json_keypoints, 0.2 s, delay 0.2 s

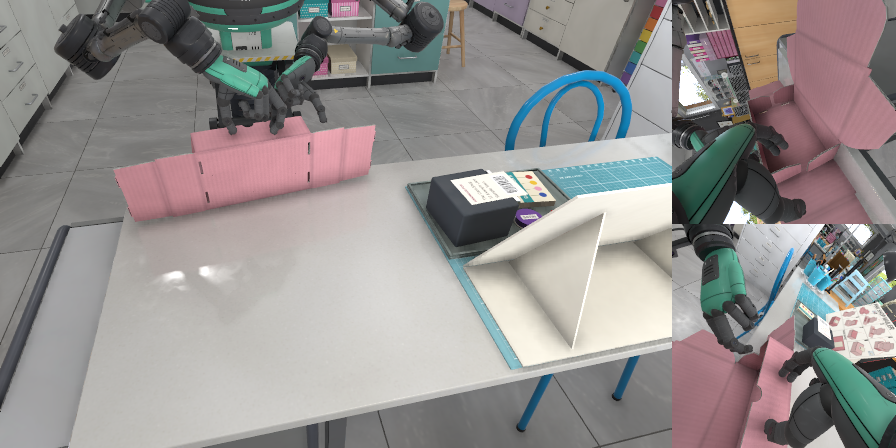R 550 -10 907, 2 2 -100, 6 100 2, 58, tips 15 10 123, 23 83 126, 6 84 125, -10 41 66, -21 39 60. L 461 95 862, 82 23 -52, -25 97 4, 68, tips 15 -6 124, 24 -89 125, 6 -89 125, -10 -40 67, -21 -39 60. Base. Camera 1272 -10 1284, -74 16 -65, 20 98 2
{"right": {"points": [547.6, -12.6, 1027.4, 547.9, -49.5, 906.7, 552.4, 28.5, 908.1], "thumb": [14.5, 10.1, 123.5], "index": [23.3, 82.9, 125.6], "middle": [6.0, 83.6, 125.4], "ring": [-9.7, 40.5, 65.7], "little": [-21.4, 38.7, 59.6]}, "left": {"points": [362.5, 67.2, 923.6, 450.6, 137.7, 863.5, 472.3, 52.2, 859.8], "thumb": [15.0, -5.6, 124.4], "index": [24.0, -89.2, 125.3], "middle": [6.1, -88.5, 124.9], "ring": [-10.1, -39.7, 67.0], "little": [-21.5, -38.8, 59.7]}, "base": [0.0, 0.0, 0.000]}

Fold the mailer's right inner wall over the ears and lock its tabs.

{"right": {"points": [550.3, -15.3, 1010.3, 550.3, -41.0, 888.9, 553.7, 22.0, 891.9], "thumb": [12.6, 19.0, 124.5], "index": [23.3, 83.0, 125.6], "ring": [-9.7, 40.6, 65.0], "little": [-21.2, 38.6, 59.6]}, "left": {"points": [424.7, 131.6, 1019.7, 440.8, 197.3, 906.9, 493.9, 103.8, 911.4], "thumb": [15.0, 4.7, 124.3], "index": [24.0, -98.1, 125.2], "middle": [6.6, -98.2, 124.9], "ring": [-10.1, -39.7, 66.7], "little": [-21.3, -38.8, 59.7]}, "base": [-0.1, 0.0, 0.000]}
